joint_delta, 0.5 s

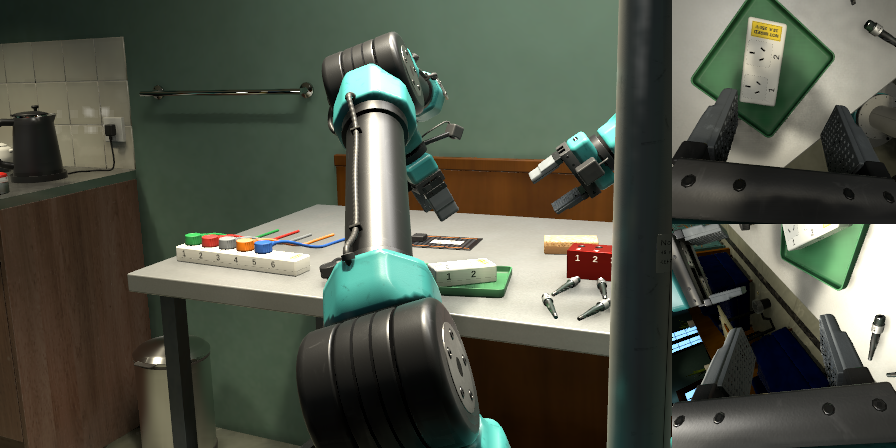R joints 17 30 103 -129 -47 137, 676 -263 189, 33 74 -58, -7 -60 -80, 59. L joints -24 61 50 10 65 110, 766 -94 160, 1 -50 -87, -100 0 -1, 75. Camera -633 386 448, 96 -20 -21, -21 -98 -4

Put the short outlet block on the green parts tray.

L500498501500502500500
